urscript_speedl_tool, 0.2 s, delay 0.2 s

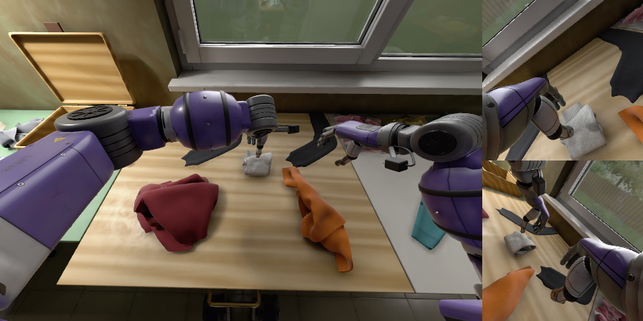R 263 361 305, -8 98 15, -46 -18 87, 55, tips 15 12 124, 21 82 126, 4 82 125, -12 82 122. L 57 419 376, 0 100 -7, 0 -7 -100, 45, tips 15 -17 124, 21 -77 125, 4 -77 125, -13 -77 122. Base. Head 0 53. Camera 1293, 0 79 61, 100 0 0

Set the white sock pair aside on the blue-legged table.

speedl(in_tool([0.000, 0.000, 0.000, 0.00, 0.00, 0.00]), a=5) # right
rq_move(107) # right
set_thumb([0.000, 0.000, 0.000]) # right
set_index([0.000, 0.000, 0.000]) # right
set_middle([0.000, 0.000, 0.000]) # right
set_ring([0.000, 0.000, 0.000]) # right
speedl(in_tool([0.001, 0.020, -0.001, 0.26, 0.00, 0.00]), a=5) # left
rq_move(135) # left
set_thumb([0.000, 0.000, 0.000]) # left
set_index([0.000, 0.000, 0.000]) # left
set_middle([0.000, 0.000, 0.000]) # left
set_ring([0.000, 0.000, 0.000]) # left
set_base([0.000, 0.000, 0.00])
set_head([0.00, 0.00])
